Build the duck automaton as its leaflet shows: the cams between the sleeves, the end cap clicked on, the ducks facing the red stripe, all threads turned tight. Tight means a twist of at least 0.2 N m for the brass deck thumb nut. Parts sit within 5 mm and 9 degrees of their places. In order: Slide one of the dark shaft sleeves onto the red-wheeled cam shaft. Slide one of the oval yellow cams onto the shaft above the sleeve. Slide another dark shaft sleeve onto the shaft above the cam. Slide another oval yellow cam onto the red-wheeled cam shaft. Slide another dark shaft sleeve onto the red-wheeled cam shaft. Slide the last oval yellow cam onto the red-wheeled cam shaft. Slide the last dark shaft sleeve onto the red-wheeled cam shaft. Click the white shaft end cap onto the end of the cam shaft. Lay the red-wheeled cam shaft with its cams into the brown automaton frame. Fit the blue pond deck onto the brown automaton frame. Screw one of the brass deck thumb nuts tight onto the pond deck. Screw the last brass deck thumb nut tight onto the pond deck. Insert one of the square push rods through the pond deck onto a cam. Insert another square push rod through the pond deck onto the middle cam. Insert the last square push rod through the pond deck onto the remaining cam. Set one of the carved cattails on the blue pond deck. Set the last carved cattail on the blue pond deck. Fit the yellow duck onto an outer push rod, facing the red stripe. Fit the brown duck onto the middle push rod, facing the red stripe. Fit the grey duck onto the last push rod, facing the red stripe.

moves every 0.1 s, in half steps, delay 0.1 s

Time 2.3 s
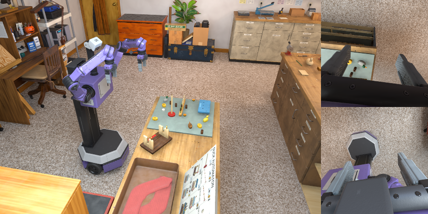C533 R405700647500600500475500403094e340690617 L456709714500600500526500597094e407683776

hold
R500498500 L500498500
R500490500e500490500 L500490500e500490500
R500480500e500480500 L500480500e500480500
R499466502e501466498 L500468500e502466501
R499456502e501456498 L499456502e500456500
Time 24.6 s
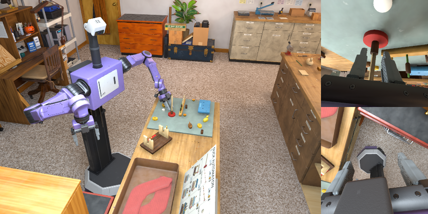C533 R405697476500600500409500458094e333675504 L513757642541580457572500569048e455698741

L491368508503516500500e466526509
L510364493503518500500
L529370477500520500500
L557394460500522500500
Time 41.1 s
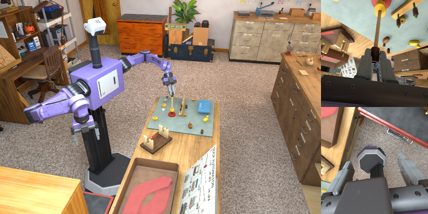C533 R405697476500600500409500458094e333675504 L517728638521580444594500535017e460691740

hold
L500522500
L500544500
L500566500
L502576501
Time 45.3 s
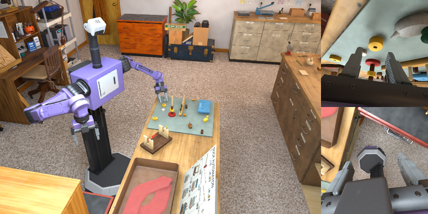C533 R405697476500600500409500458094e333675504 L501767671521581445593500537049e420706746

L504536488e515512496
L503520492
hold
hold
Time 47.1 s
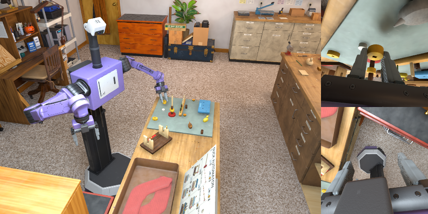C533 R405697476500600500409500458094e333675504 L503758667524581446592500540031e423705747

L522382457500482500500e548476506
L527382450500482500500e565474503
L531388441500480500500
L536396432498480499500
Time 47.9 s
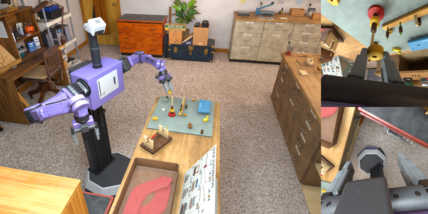C533 R405697476500600500409500458094e333675504 L514724646534581453582500558031e452692743

L524466451
L520478460498494499500
L512500474
L506514485
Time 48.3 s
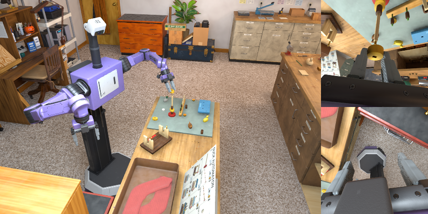C533 R405697476500600500409500458094e333675504 L517720639536581454579500561031e461686739

L502518494
hold
hold
hold
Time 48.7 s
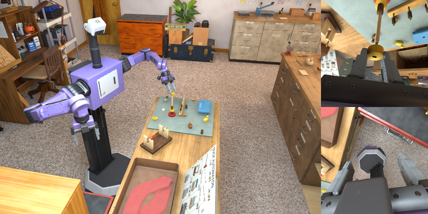C533 R405697476500600500409500458094e333675504 L517722638536581453579500561031e462686739

L500510500500502500500
L502520501500504500500
L502526501
L502526501
L500524500
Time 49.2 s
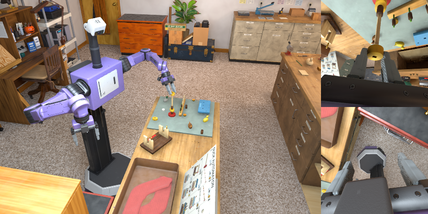C533 R405697476500600500409500458094e333675504 L518725638535581453580500559031e462686739

L500522500
L500516500
L500508500
hold
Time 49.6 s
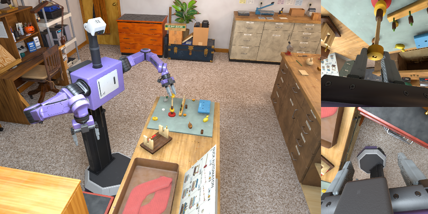C533 R405697476500600500409500458094e333675504 L518729638535581453580500559031e461687739

hold
hold
L500520500
L500542500
L500564500
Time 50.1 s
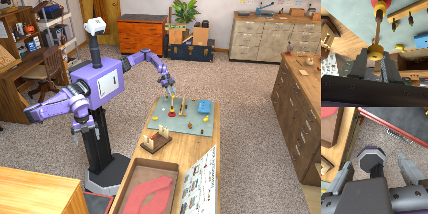C533 R405697476500600500409500458094e333675504 L518730638535581453580500560031e462687739

L500574500
L500576500
L499572502
L499558502
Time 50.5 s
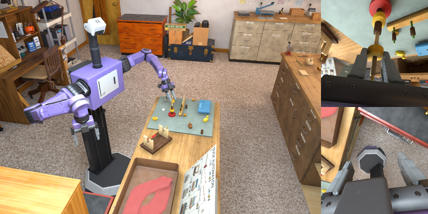C533 R405697476500600500409500458094e333675504 L518743638535581453580500559031e463687738

L499544502
L500524500
L500512500
hold
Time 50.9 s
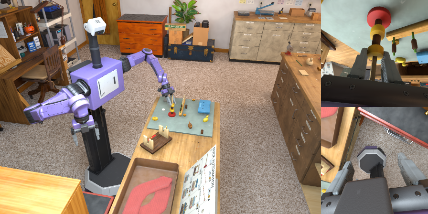C533 R405697476500600500409500458094e333675504 L518750638535581453580500559031e463687738

hold
hold
L500500500500500500515
hold
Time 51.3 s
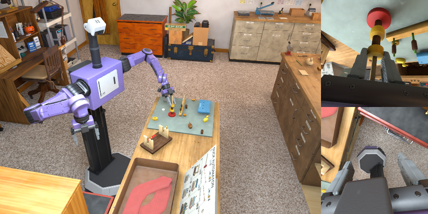C533 R405697476500600500409500458094e333675504 L518750638535581453580500559031e463687738

hold
L500500500
L499496502
L492482511
L487460518
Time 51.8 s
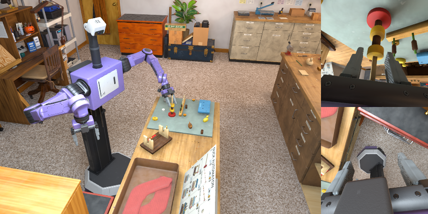C533 R405697476500600500409500458094e333675504 L518750638535581453580500559046e463687738

L497438508
L516426489500500500490
L546430455500498500500
L569444427
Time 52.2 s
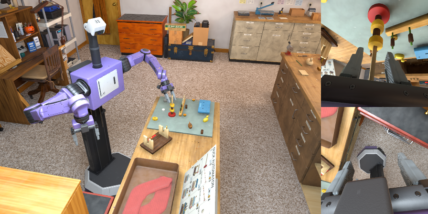C533 R405697477500600500409500458094e333675504 L518740639535581453580500560036e463687738

L586458407500496500500
L591470401500494500500
L592480399500494500500
L592490399500494500500e581456384
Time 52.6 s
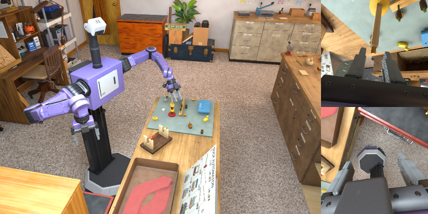C533 R405697476500600500409500458094e333675504 L532733624536581454579500562036e480676723

L592506399498494499500e571472381
L591522401498494499500e561488381
L587546406498494499500e552502379
L583562412498494499500e544518381
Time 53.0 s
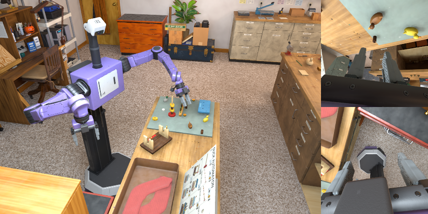C533 R405697476500600500409500458094e333675504 L547734607537581455577500564036e491672702

L574582420498494499500e535534382
L568590428e526546387
L559590437500496497500e517554396
L552584447e509556410
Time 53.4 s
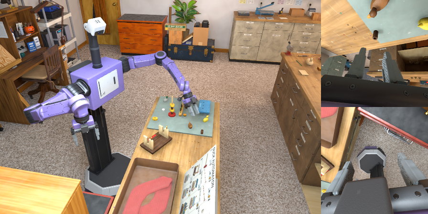C533 R405697476500600500409500458094e333675504 L560747593538581456575501566036e496679683

L540572460e503554425
L527558473e499542444
L514538488e499526467
L507520498500498500500e498512486
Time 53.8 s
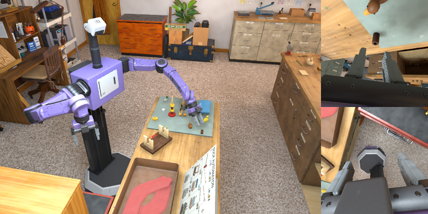C533 R405697476500600500409500458094e333675504 L566758586539581457574500567036e496686672

Le500508497
hold
hold
L500500500
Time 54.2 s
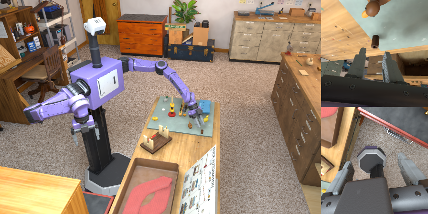C533 R405697476500600500409500458094e333675504 L566760586539581457574500568036e496687671

L502508497
L506524492500502500500
L511540488500504500500
L514550485
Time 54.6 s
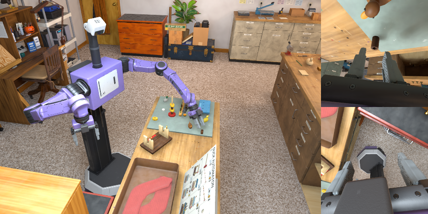C533 R405697476500600500409500458094e333675504 L567763584539581456574500567036e496689669

L514548485
L510540487
L506526492
hold
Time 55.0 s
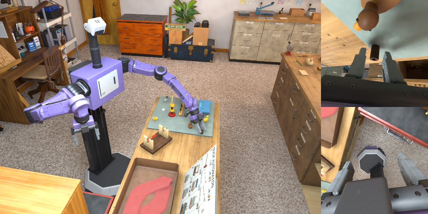C533 R405697476500600500409500458094e333675504 L569770582538581456575500566036e494695663

L503504500
hold
L500502500500500500464
hold
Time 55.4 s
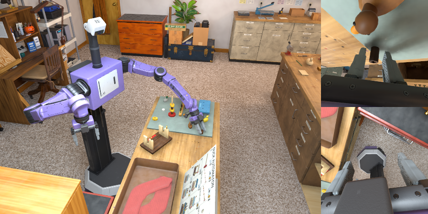C533 R405697476500600500409500458094e333675504 L570771582539581456575500566021e494696662

hold
hold
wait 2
L498480503
L493460510500504500500
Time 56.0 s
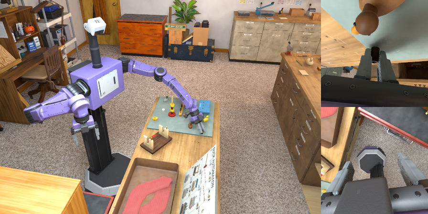C533 R405697476500600500409500458094e333675504 L569771582539581456575500566017e494696663

L477442528498512499500
L455436547500522500500e514452602
L437432565500532500500e508454628
L427428575500540500500e497464635
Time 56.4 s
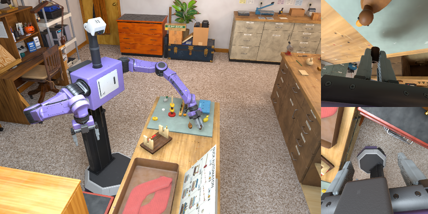C533 R405697476500600500409500458094e333675504 L564761588535581453581500559017e496688677

L426430577500546500500e487472632
L428434574499548502500e477484618
L430438568499550502500e475492601
L432440564499550502500e472496589
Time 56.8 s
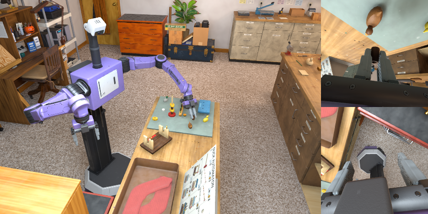C533 R405697476500600500409500458094e333675504 L551749601521581445593500535017e493684698

L435442564500550500500e470498577
L435444564502550501500
L436444567502550501500
L436444567500550500500
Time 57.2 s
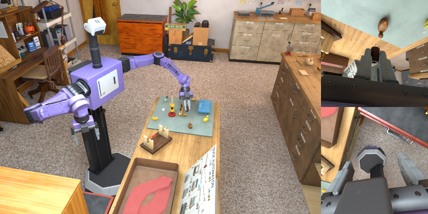C533 R405697476500600500409500458094e333675504 L541740612505581442600499508017e488683711

L434440568499550502500
L432440572499550502500
L430436575500548503500
L428436576500546500500
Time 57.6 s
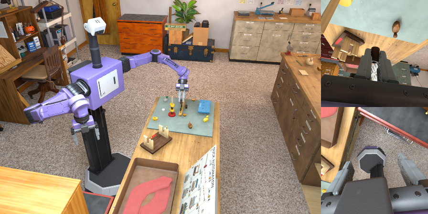C533 R405697476500600500409500458094e333675504 L529730624489581442598499480017e482681720

L435440571500540500500
L444448563500532500500
L456460549502524501500
L464472538500516503500
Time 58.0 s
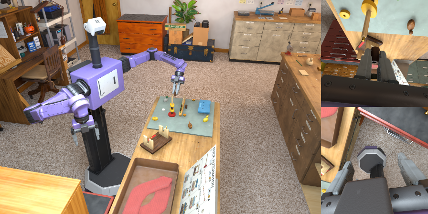C533 R405697476500600500409500458094e333675504 L519721635478581445592499461017e476681728

L477494525500510503500
L488512513
L495518506500504500500
hold
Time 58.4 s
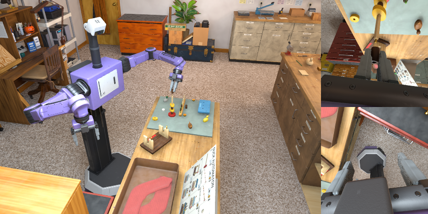C533 R405697476500600500409500458094e333675504 L516721638475581447590500457017e474681730

hold
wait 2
L500508500500498500500
L500518500500496500500
L500526500
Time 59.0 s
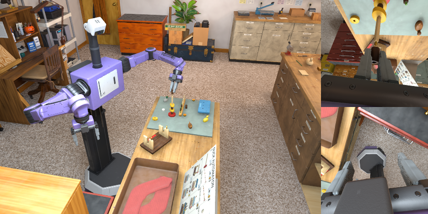C533 R405697476500600500409500458094e333675504 L516722638475581447590500457017e474681730

L500526500
L500524500
L500522500
hold
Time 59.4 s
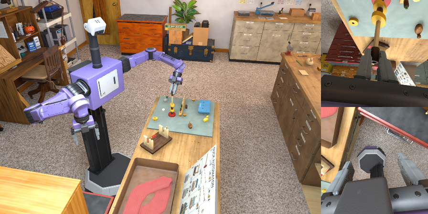C533 R405697476500600500409500458094e333675504 L516726638475581446591500458017e473682730

L500508500
hold
hold
hold
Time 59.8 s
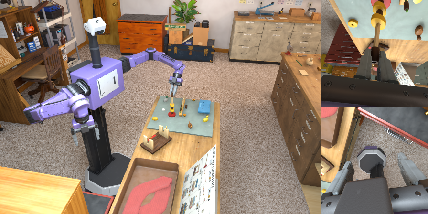C533 R405697476500600500409500458094e333675504 L516728638475581446591500458017e473682730

L500524500
L500550500
L499574502
L500580500
L500570500
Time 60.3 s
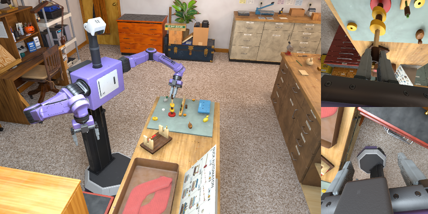C533 R405697476500600500409500458094e333675504 L516736638475581446591500458017e474683730

L500552500
L499530502
L500512500500498500500
L500504500
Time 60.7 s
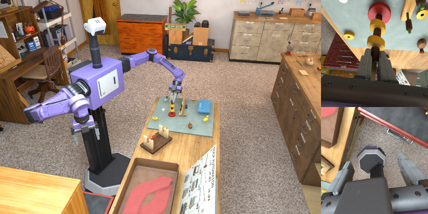C533 R405697476500600500409500458094e333675504 L516745638475581446591500458017e475684729

L500500500
hold
hold
L500500500500500500515
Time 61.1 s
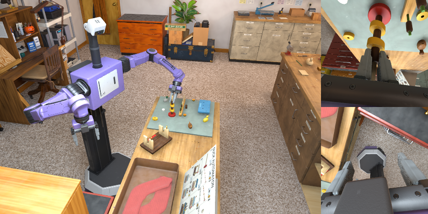C533 R405697476500600500409500458094e333675504 L516745638476581446591500459017e475684729

hold
hold
hold
L502490507
L507474518
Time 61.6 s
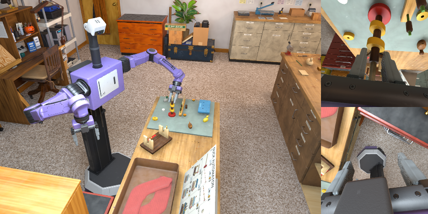C533 R405697476500600500409500458094e333675504 L516745638475581446591500459032e474684729

L507458535500500500526
L497450555
L470464560500498500500
L437492551500494500500
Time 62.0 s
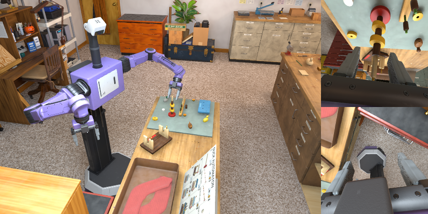C533 R405697476500600500409500458094e333675504 L516738646476581446591500459058e469684734

L409522525500492500500
L396540495500490500500
L394550471500490500500e455504527
L397552454500488500500e471498516
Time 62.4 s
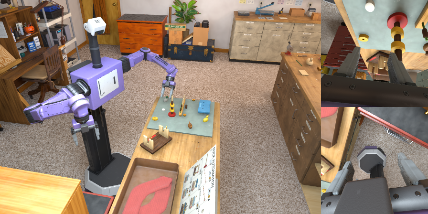C533 R405697476500600500409500458094e333675504 L500743648479581445593499464058e458686741

L406556443502490501500
L420556430500490500500
L442556424499492502500
L470550423499492502500
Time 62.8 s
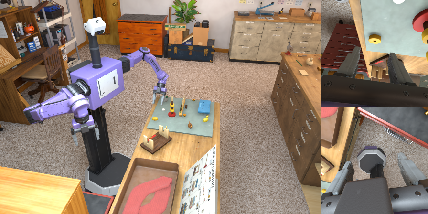C533 R405697476500600500409500458094e333675504 L486752637483581444595500470058e460686740

L492546434
L500544450500496500500
L501534471
L500520487
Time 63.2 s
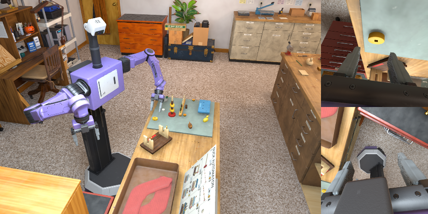C533 R405697476500600500409500458094e333675504 L484760627483581443596501472058e469687734

hold
L500502500
hold
hold
L498516493
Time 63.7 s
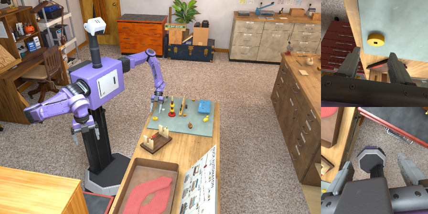C533 R405697476500600500409500458094e333675504 L484761627484581443596500473058e470687733

L497532488
L494546481
L494550481
L496544482
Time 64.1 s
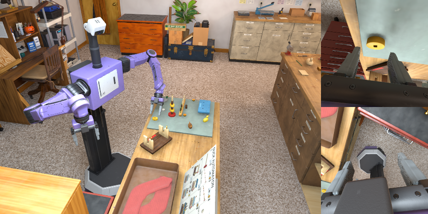C533 R405697476500600500409500458094e333675504 L484766625484581443596500473058e474688729

L497534488
L498520493
hold
hold
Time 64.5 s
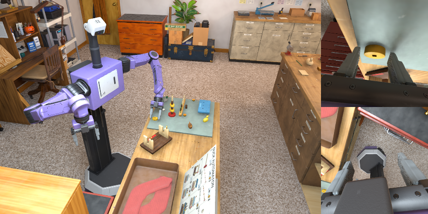C533 R405697476500600500409500458094e333675504 L483772622484581443596500473058e476689727

L500500500500500500460
L500500500500500500460
L500500500500500500460
hold
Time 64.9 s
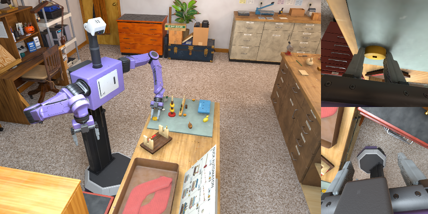C533 R405697476500600500409500458094e333675504 L483772622484581443596500473040e476689727

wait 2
L502480501
L503458502500504500500
L511430506500512500500
L518412509500524500500
L526400512500534500500
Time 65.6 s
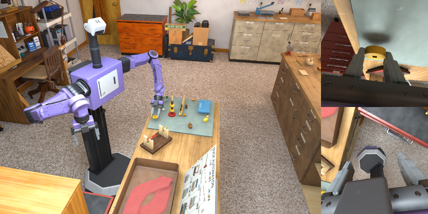C533 R405697476500600500409500458094e333675504 L484764623482581444595500469040e474687729

L529396514500542500500
L530400517500546500500
L531404518499548502500
L535412521499550502500
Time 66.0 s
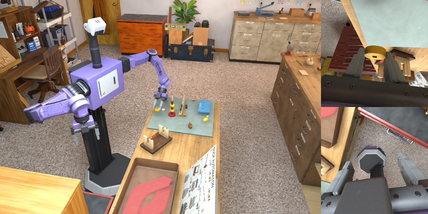C533 R405697476500600500409500458094e333675504 L489747626470581450585500448040e475684729

L541418523499548502500e529488471
L549424524500548500500e532492467
L557430527500548500500e533486459
L565436530500548500500e536484455
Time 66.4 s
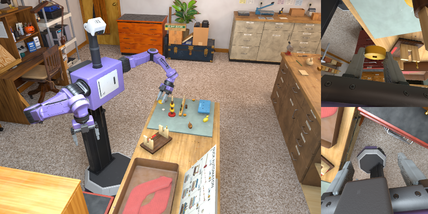C533 R405697476500600500409500458094e333675504 L496733630457581460568500426040e479682724

L569440534500546500500
L568446533500538500500
L565454530500532500500
L554466525502522501500
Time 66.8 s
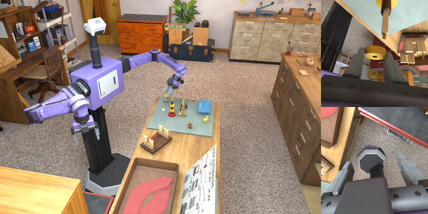C533 R405697476500600500409500458094e333675504 L507723635448580472547499412040e485679716

L545478521502516501500
L529498514500510500500
L517516508
L505520504
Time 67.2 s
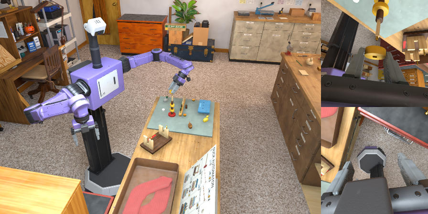C533 R405697476500600500409500458094e333675504 L514720638445580477538500408040e487678712

L502512501
hold
L500500500
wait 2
L500510500502502501500
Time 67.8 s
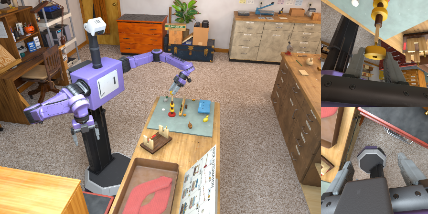C533 R405697476500600500409500458094e333675504 L515722638445580477538499407040e487678712

L497520500
L497526500501504498500
L500526500501502498500
L500524500
